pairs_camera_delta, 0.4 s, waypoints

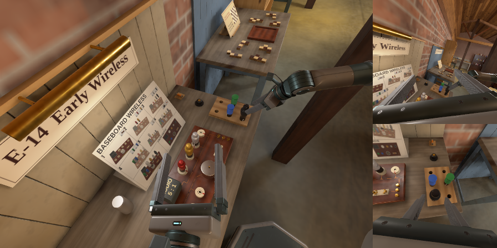R 324 -82 857, -33 26 91, 65 -64 41, 63. L 11 76 420, 11 -76 64, 88 -22 -42, 128. Base. Camera 800, -7 -59 -81

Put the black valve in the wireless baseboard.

R: position x=-24 y=+18 z=+70 rotation rx=+0.1 ry=+0.0 rz=+0.0 | L: position x=+0 y=+0 z=+0 rotation rx=+0.1 ry=+0.0 rz=+0.0
